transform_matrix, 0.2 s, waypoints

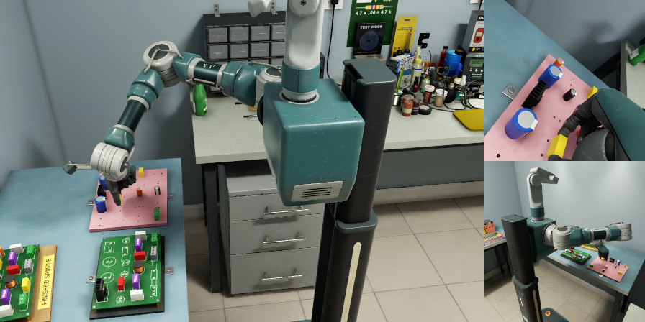R 487 -233 47, 0 -1 -100, -1 -100 1, 11, tips 15 28 124, 16 63 125, 7 44 68, -10 40 61, -21 39 55. Base. Camera 295 856 885, -12 -82 -56, -99 14 0
matrix: 1.000 -0.009 -0.001 0.487 -0.009 -1.000 -0.006 -0.233 -0.001 0.006 -1.000 0.047; gripper: 0.011; thumb: 0.015 0.028 0.124; index: 0.016 0.063 0.125; middle: 0.007 0.044 0.068; ring: -0.010 0.040 0.061; little: -0.021 0.039 0.055
base: 0.000 0.000 0.000

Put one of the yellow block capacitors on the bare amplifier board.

matrix: 1.000 -0.010 -0.001 0.482 -0.010 -1.000 -0.007 -0.191 -0.001 0.007 -1.000 0.057; gripper: 0.000; thumb: 0.017 0.044 0.120; index: 0.019 0.046 0.120; middle: 0.007 0.044 0.066; ring: -0.010 0.040 0.058; little: -0.021 0.039 0.054
